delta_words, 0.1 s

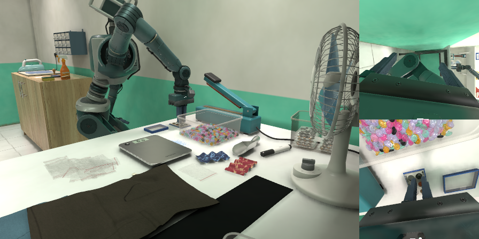R 6 319 1121, -1 100 1, -75 1 -66, 13. L -380 591 1832, 90 18 -40, 0 -91 -41, 110. Base. Camera 1103, 0 27 96, 100 1 0

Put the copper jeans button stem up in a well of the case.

R left 1 up 12 tipaway 0 L right 0
